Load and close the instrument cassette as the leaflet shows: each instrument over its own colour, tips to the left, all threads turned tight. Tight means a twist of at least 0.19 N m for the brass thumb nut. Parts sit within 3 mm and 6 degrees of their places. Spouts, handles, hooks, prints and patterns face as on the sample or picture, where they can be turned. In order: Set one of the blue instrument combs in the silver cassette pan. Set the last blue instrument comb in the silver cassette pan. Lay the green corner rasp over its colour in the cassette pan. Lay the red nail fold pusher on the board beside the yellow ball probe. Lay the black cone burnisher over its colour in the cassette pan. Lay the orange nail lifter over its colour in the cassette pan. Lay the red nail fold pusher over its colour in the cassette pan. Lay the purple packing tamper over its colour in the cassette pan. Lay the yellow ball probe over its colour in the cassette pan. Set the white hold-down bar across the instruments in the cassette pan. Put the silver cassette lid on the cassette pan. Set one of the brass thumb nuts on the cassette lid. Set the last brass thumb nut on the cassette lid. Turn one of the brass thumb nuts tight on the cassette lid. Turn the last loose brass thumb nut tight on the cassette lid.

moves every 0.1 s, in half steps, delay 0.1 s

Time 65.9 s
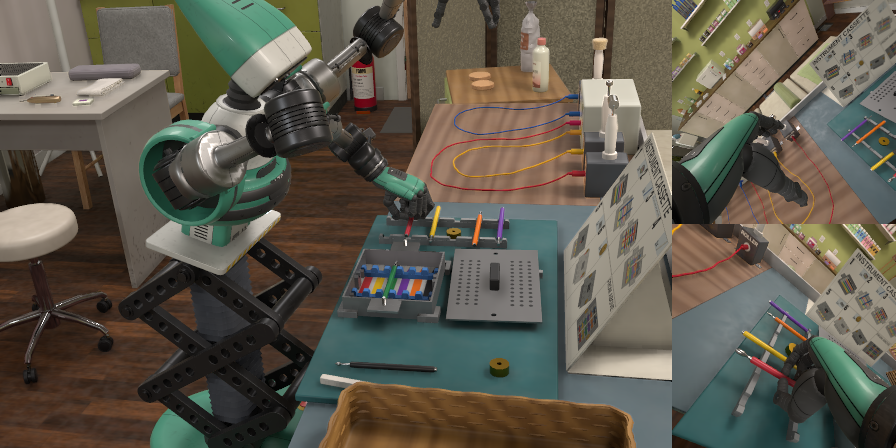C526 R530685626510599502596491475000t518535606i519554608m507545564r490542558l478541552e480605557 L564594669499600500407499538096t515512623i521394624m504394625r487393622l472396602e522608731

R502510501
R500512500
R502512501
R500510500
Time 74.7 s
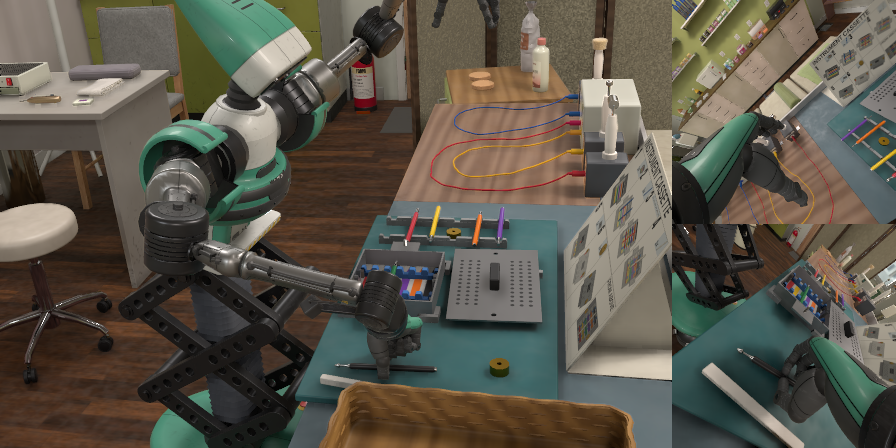C526 R508692509502600500521499598000t518535606i519555608m506544566r491541558l479540553e433633518 L564594669499600500407499538096t515512623i521394624m504394625r487393622l472396602e522608731

R500496500m500500499r499501499l500501500
R500490500
R500484500
R499482502
R499482502
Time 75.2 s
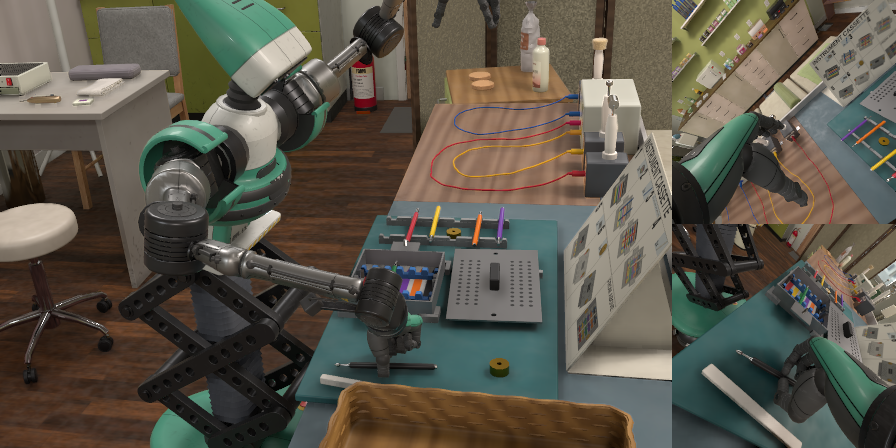C526 R508691509502600500521499598000t518535606i519555608m506544565r490542557l478541552e432632518 L564594669499600500407499538096t515512623i521394624m504394625r487393622l472396602e522608731

R500482500
R500482500
R500484500
hold
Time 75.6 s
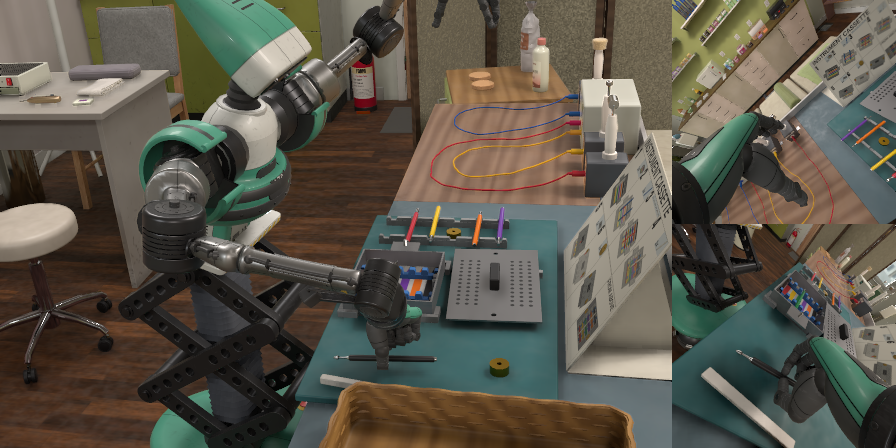C526 R508687509502600500521499598000t518535606i519555608m506544565r490542557l478541552e432632518 L564594669499600500407499538096t515512623i521394624m504394625r487393622l472396602e522608731

R498496499
hold
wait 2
R500486500
R501472503500502500500
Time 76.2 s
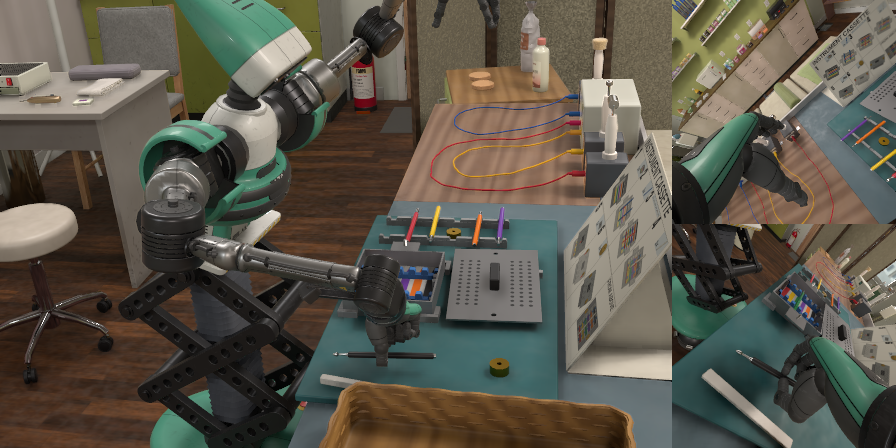C526 R508686509502600500521499598000t518535606i519555608m506544565r490542557l478541552e432632518 L564594669499600500407499538096t515512623i521394624m504394625r487393622l472396602e522608731

R502454513500506500500
R502446530502512501500
R504448559502522501500
R507460586502534501500e443492499
